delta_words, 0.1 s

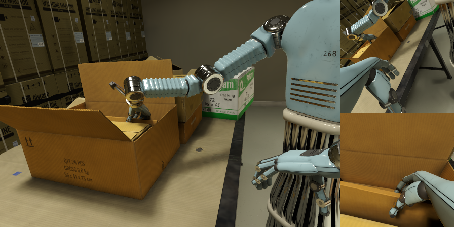R -207 345 922, -61 79 0, 37 29 89, 29, tips 17 67 126, 25 111 127, 6 112 128, -11 111 123, -28 113 106. L 250 364 428, 4 100 -6, 54 -7 -84, 108, tips 16 -23 126, 25 -155 127, 7 -155 127, -11 -156 122, -28 -156 103. Camera 536, -3 32 95, 100 8 0

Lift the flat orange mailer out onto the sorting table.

R right 1 down 5 away 1 tipaway 2 tipright 1 close 9t500504502i500495500m500495500r500495500l500495500 L right 0
